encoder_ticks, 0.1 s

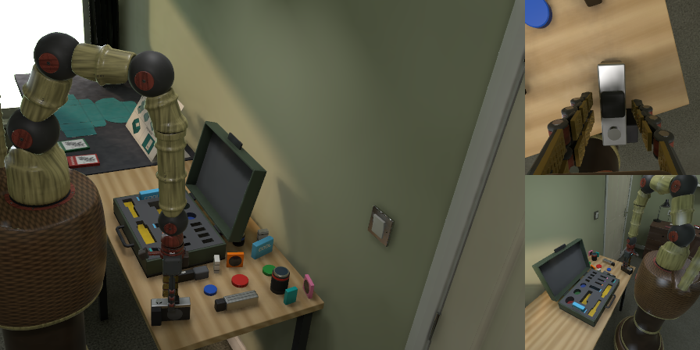R joints 42 22 60 95 -4 3 -14, 311 -257 77, 0 0 -100, -41 -91 1, 52. Torso joints 438. Base. Camera -272 -1370 1209, 54 69 -48, 82 -57 10
2530,2301,2728,3125,1997,2084,1893,52,438,0,0,2048

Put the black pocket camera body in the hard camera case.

2531,2318,2732,3113,1999,2073,1890,26,438,0,0,2048
